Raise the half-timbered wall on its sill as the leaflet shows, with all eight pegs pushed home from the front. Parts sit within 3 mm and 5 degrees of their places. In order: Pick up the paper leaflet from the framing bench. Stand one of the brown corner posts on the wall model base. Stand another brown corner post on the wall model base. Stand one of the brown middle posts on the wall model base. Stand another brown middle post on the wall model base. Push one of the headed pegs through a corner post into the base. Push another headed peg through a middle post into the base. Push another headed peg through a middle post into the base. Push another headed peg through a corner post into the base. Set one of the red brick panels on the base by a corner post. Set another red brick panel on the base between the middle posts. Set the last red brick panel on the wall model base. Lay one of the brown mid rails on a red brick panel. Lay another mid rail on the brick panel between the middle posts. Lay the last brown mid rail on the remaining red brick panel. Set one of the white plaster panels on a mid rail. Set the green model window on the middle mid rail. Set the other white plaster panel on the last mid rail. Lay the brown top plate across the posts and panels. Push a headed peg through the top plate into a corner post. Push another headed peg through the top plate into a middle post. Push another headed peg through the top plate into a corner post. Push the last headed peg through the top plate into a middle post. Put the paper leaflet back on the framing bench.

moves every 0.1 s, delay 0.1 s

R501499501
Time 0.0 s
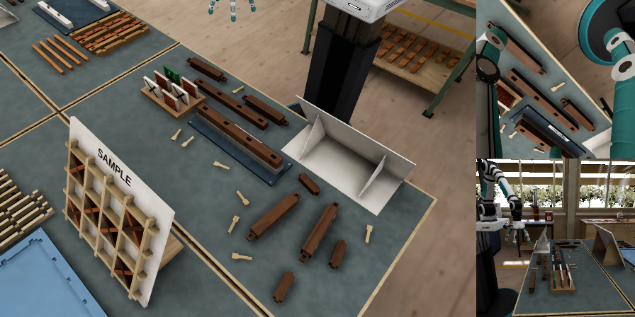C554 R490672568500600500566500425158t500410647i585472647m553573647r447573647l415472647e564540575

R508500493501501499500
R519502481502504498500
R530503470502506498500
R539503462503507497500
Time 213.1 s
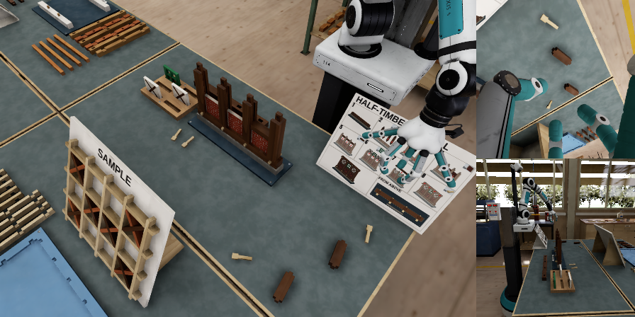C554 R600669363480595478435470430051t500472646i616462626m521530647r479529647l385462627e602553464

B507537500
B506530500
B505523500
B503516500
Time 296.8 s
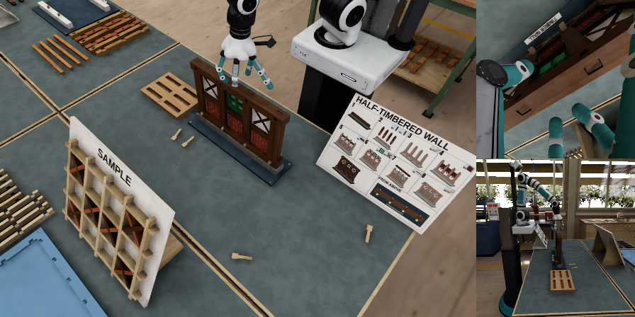C554 R495669454492600494432491428060t500443649i607465635m515521644r482526648l397466636e574549497

Ri486504509m493490493r503495499
Rt500492500i486505508m493490492r502497499
Rt500492500i486505507m493490492
Rt500492499i485505506m493491491
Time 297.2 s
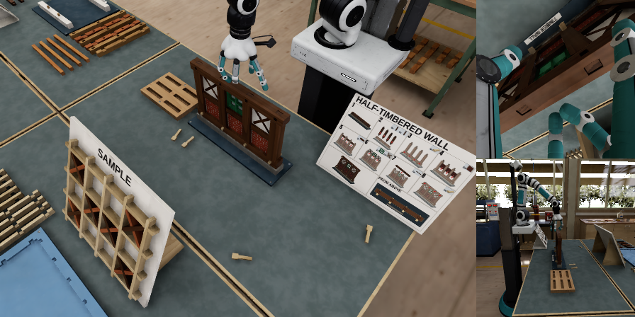C554 R495669454492600494432491428055t500428649i592470645m506509637r486519647l397466636e574549497

Rt500493499i485505505m494491491
Rt500493499i485505505m494492490
R497499500t500494499i485505504m495492490
R485497493501503498500t500494499i485505503m495493489
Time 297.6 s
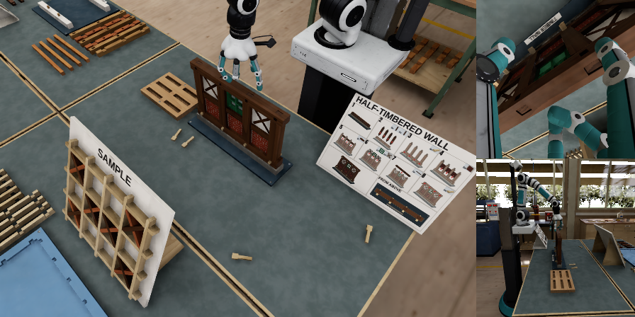C554 R495669454492600494432491428055t500418648i574476652m499498626r487518647l397466636e574549497

R470495486503506496500t500494499i485505502m495493489
R456495479505508494500t500495499i484505501m495494489
R449498475506510494500t500496499i484505500m496495489
R447508475507511495500t500499499i485505500m496495488
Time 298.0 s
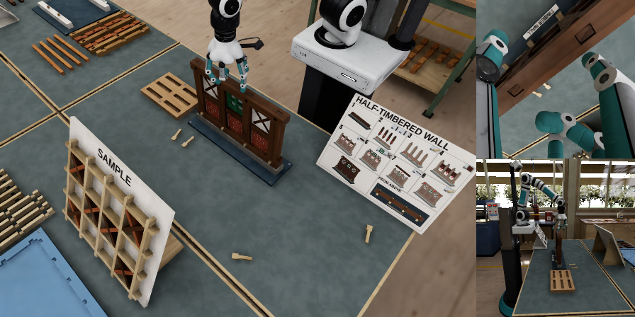C554 R484667448498600499426498433067t500410647i556482655m493490613r487518647l397466636e561552490

R449520480507512495500i485505499m497496488
R456533489507511495500t500501500i485505498m497496488
R463544498507510496500i488504498m498498491
R472550505507509497500i492503498
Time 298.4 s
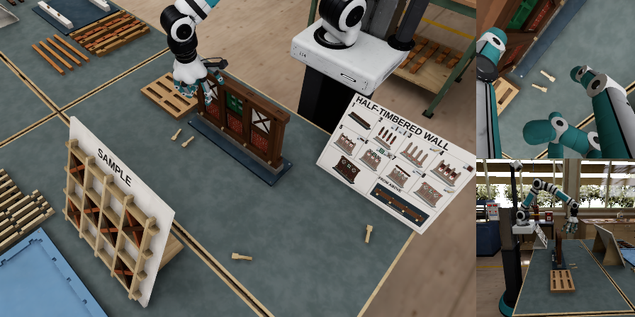C554 R462676439508599510416512447072t500410646i538488654m489484599r487518647l397466636e536565476

R477553510506508498500t500497499i494502498
R481555513505508498500t500496499i496501498
R484556515505507499500i496501498
R485556515505507499500i497501498
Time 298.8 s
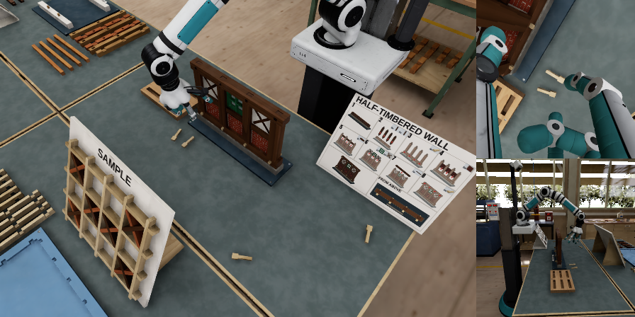C554 R451699443515597518411521460075t500407646i528491652m487484594r487518647l397466636e518583470

R486555514504507500500i497501498
R488552512504506500500i497501497
R490546510504506501500i497501497
R493536507502504501500i497501498
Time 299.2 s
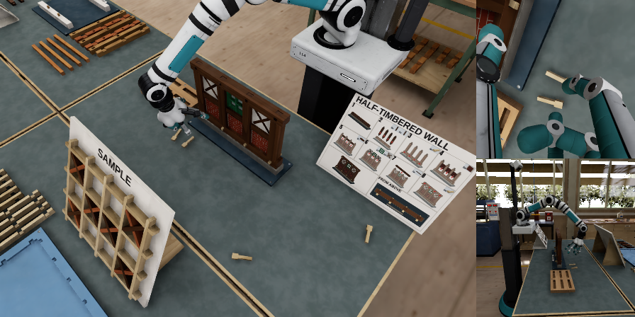C554 R445724449520595523408526471076t500406645i524492649m487484594r487518647l397466636e507602467

R496525505501503501500
R499516502
R500510501
R501505500
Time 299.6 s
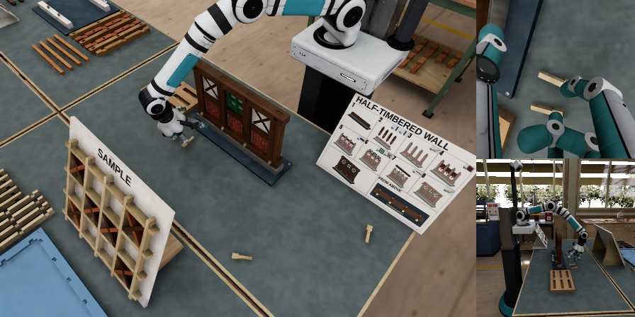C554 R442736451520595525406526477076t500406645i521493647m487484594r487518647l397466636e503613467

hold
hold
hold
hold
hold
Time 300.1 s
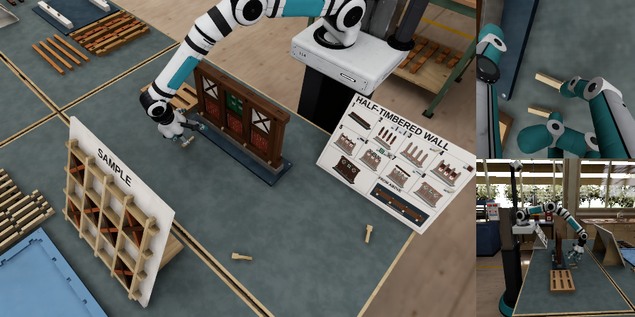C554 R442738451520595525406526477076t500406645i521493647m487484594r487518647l397466636e502614467

R501498500
hold
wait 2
R501508501
R502516501501500499500
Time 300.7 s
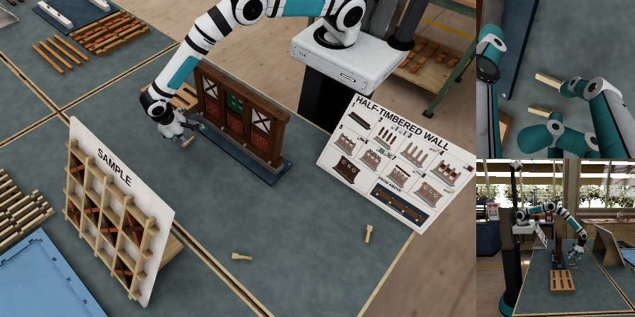C554 R442737451520595525406526477076t500406645i521493647m487484594r487518647l397466636e503614467

R501519501
R501518500
R501514501
R501509501
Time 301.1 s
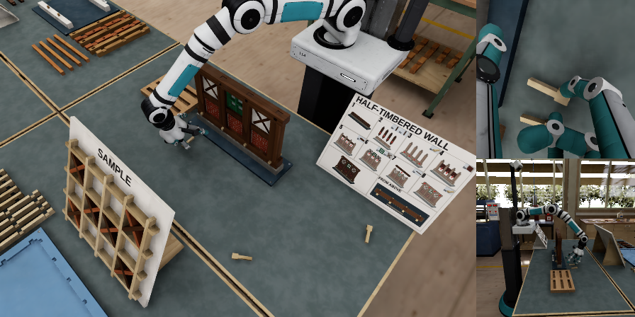C554 R442745451521594526406527477076t500406645i521493647m487484594r487518647l397466636e501621466

hold
R501500500
hold
hold
